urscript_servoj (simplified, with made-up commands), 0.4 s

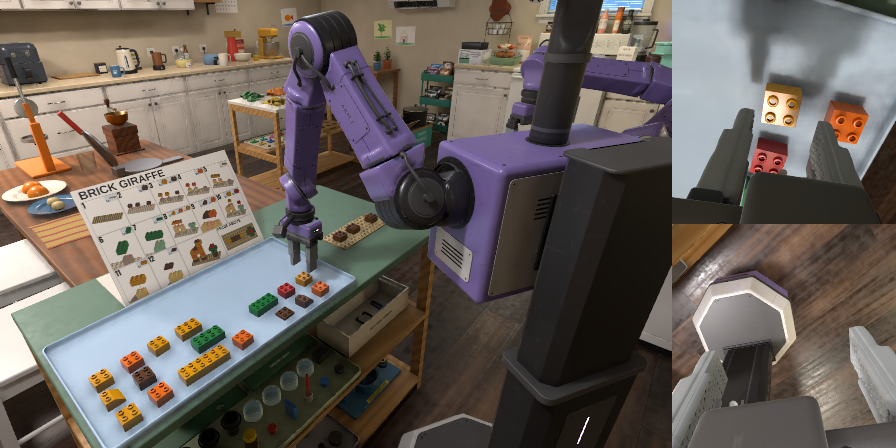R joints 155 70 51 129 79 119 -167, 355 -260 291, 0 0 -100, 0 -100 0, 94. L joints 154 18 -17 129 -16 -25 -54, 367 364 66, 0 0 -100, -85 -53 0, 44. Torso joints 688. Base. Camera -465 564 618, 84 -29 -46, -34 -94 -2
right: servoj([2.7049, 1.2218, 0.8985, 2.2511, 1.3843, 2.0838, -2.9136])
right: rq_move(0)
left: servoj([2.6818, 0.3199, -0.2946, 2.2458, -0.2732, -0.4442, -0.9447])
left: rq_move(135)
set_torso([0.688])
set_base([0.000, 0.000, 0.0000])

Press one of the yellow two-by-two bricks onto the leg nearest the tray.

right: servoj([2.7035, 1.2199, 0.8986, 2.2497, 1.3850, 2.0824, -2.9133])
left: servoj([2.6273, 0.3257, -0.2860, 2.2243, -0.2818, -0.4082, -0.9438])
left: rq_move(152)
set_base([0.000, 0.000, -0.0002])
